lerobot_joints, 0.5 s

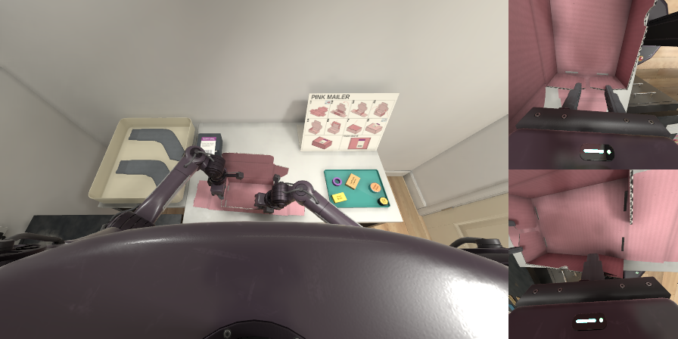R joints 3 23 -43 88 -43 -48 91, 336 -31 65, 8 30 -95, -7 -95 -31, 0. L joints 17 17 -31 70 -75 -65 3, 398 142 77, -10 1 -100, -99 8 10, 44. Torso joints 945. Base. Head 0 63. Camera 114 -1 856, 45 0 -89, 0 -100 0
{"right_j1.pos": 3.1, "right_j2.pos": 22.8, "right_j3.pos": -43.1, "right_j4.pos": 88.0, "right_j5.pos": -42.9, "right_j6.pos": -48.2, "right_j7.pos": 90.9, "right_grip.pos": 0, "left_j1.pos": 17.0, "left_j2.pos": 16.7, "left_j3.pos": -30.7, "left_j4.pos": 70.2, "left_j5.pos": -74.8, "left_j6.pos": -64.7, "left_j7.pos": 2.9, "left_grip.pos": 40, "t1.pos": 945.5, "forward.pos": 0.0, "left.pos": 0.0, "turn_left.pos": 0.0, "pan.pos": -0.1, "tilt.pos": 63.0}

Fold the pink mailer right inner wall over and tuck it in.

{"right_j1.pos": 6.4, "right_j2.pos": 24.6, "right_j3.pos": -32.3, "right_j4.pos": 89.7, "right_j5.pos": -66.7, "right_j6.pos": -56.6, "right_j7.pos": 102.8, "right_grip.pos": 34, "left_j1.pos": 16.9, "left_j2.pos": 16.9, "left_j3.pos": -31.8, "left_j4.pos": 69.2, "left_j5.pos": -72.1, "left_j6.pos": -63.7, "left_j7.pos": 1.2, "left_grip.pos": 42, "t1.pos": 944.6, "forward.pos": 0.1, "left.pos": -0.1, "turn_left.pos": 0.0, "pan.pos": 0.1, "tilt.pos": 62.9}
